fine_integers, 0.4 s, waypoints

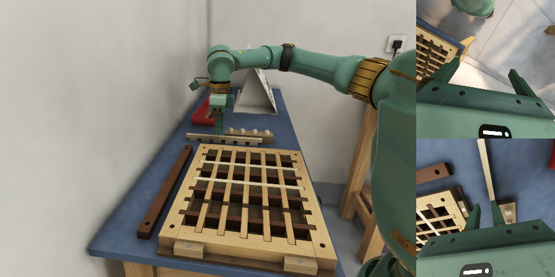R 479 -413 47, 0 1 -100, -34 -94 -1, 24. L 356 206 221, 0 0 -100, 0 100 0, 110. Base. Camera 644 323 361, -16 -89 -42, -98 17 0
47880,-41339,4724,-30868,5383,14,2406,35607,20620,22094,27,-31395,28,11000,0,0,0

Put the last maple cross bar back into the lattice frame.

47864,-43096,3784,-30940,5397,-4,2406,35618,20641,22088,27,-31402,19,11000,23,7,0
